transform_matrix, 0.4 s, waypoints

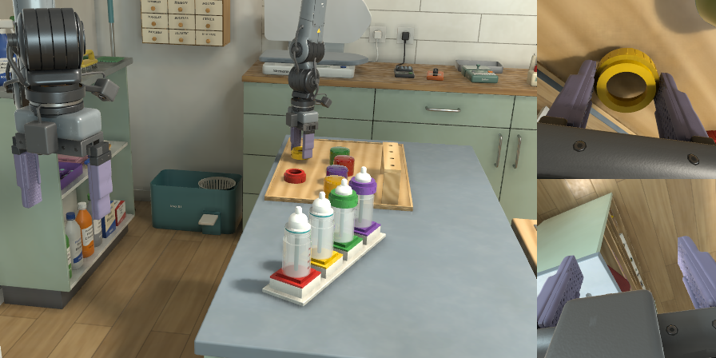R 369 -436 282, 0 0 -100, -94 -35 0, 94. L 28 568 39, 0 1 -100, 91 -42 0, 57. Base. Camera 1056 -884 605, -58 74 -35, 78 63 2
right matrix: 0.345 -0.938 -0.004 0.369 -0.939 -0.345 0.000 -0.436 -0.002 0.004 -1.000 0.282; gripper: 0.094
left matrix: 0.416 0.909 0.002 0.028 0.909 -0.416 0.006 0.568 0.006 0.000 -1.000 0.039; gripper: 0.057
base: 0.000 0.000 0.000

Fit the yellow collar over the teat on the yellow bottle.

right matrix: 0.345 -0.938 -0.004 0.369 -0.938 -0.345 0.000 -0.436 -0.002 0.003 -1.000 0.282
left matrix: 0.007 1.000 -0.002 0.115 1.000 -0.007 0.006 0.462 0.006 -0.002 -1.000 0.089; gripper: 0.046
